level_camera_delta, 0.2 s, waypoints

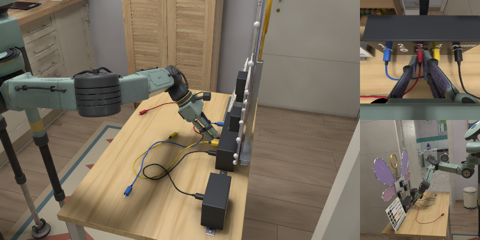R 117 621 856, 62 77 -17, -27 0 -96, 13. Base. Camera 675, 0 55 83, 100 -1 0

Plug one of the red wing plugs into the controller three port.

R509500497500500498487 B500500500
